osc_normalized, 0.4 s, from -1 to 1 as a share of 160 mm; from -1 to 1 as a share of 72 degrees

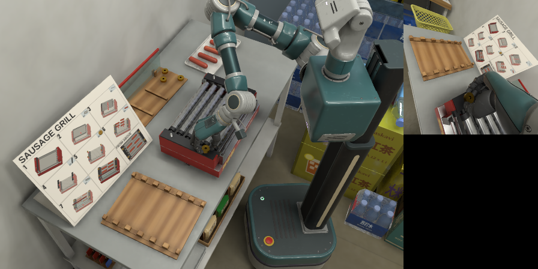R 424 50 129, 0 0 -100, 99 11 0, 20, tips 14 30 124, 22 64 125, 4 65 125, -13 61 122, -27 63 109. Base. Camera 479 815 1196, -3 -61 -79, -100 4 1

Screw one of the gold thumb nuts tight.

[-0.004, 0.005, 0.000, 0.007, -0.003, -0.637, 0.90, 0.000, 0.000, 0.000, 0.000, 0.000, 0.000, -0.001, -0.007, 0.001, 0.000, 0.000, 0.000, 0.000, 0.000, 0.000, 0.000, 0.000, 0.000]
